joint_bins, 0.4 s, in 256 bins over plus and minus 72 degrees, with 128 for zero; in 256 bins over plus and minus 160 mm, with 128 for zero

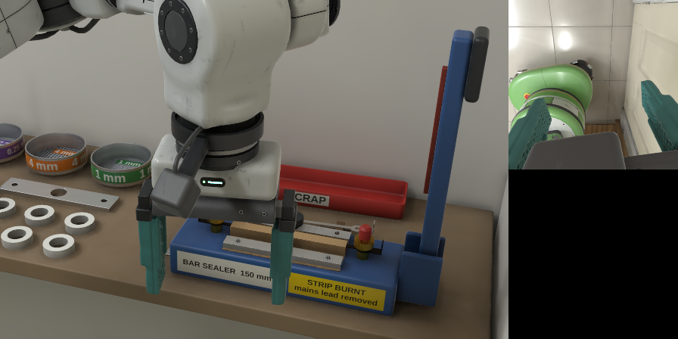R joints 15 99 78 118 -104 -96 -134, 425 -342 230, 0 0 -100, 0 -100 0, 94. Torso joints 305. Camera -92 -416 618, 88 8 -48, 10 -99 3

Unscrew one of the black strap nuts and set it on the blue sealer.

126 127 128 126 129 127 132 255 128
